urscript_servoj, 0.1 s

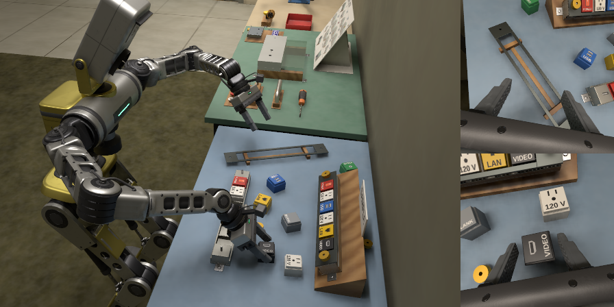R joints 102 46 -119 93 -115 39 53, 609 -231 855, 63 12 -77, 18 -98 0, 63. L joints 66 69 -56 120 -110 68 29, 492 251 946, 60 -23 -76, -35 -94 0, 79. Torso joints 322. Base. Camera 705 -1039 1747, -19 79 -58, 97 25 1
servoj([1.7826, 0.8085, -2.0760, 1.6186, -2.0084, 0.6847, 0.9186]) # right
rq_move(110) # right
servoj([1.1533, 1.2043, -0.9780, 2.0938, -1.9222, 1.1922, 0.5038]) # left
rq_move(72) # left
set_torso([0.322])
set_base([0.000, 0.000, 0.0000])

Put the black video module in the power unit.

servoj([1.7833, 0.8094, -2.0759, 1.6195, -2.0081, 0.6852, 0.9181]) # right
rq_move(186) # right
set_base([0.000, 0.000, -0.0001])
